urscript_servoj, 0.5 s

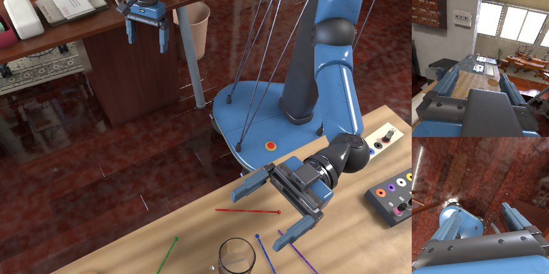R joints -27 19 90 3 -100 162, 522 23 868, 13 12 -98, 71 -70 1, 94. L joints 63 16 76 91 -48 -89, 503 678 997, 96 26 5, 26 -97 0, 94. Torso joints 685. Camera 667 867 1532, -22 -56 -80, -93 36 0
servoj([-0.4752, 0.3305, 1.5769, 0.0475, -1.7383, 2.8349]) # right
rq_move(0) # right
servoj([1.0968, 0.2805, 1.3332, 1.5938, -0.8339, -1.5548]) # left
rq_move(1) # left
set_torso([0.685])

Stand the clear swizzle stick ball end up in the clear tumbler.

halt
